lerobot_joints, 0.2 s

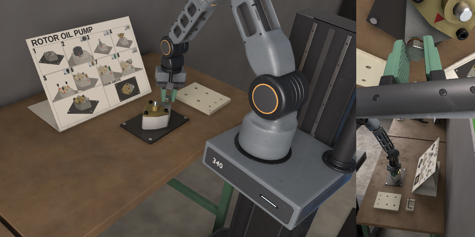R joints 91 33 116 0 30 -149, 51 -404 90, 0 -1 -100, 85 -53 0, 23. Torso joints 591. Base. Camera 832 405 737, -61 -58 -55, -74 66 11
{"j1.pos": 91.3, "j2.pos": 32.8, "j3.pos": 116.4, "j4.pos": -0.1, "j5.pos": 30.5, "j6.pos": -149.3, "grip.pos": 24, "t1.pos": 591.5, "forward.pos": 0.0, "left.pos": 0.0, "turn_left.pos": 0.0}

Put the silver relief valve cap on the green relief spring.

{"j1.pos": 91.4, "j2.pos": 33.3, "j3.pos": 116.3, "j4.pos": -0.1, "j5.pos": 30.1, "j6.pos": -149.4, "grip.pos": 0, "t1.pos": 591.4, "forward.pos": -0.1, "left.pos": 0.0, "turn_left.pos": 0.0}
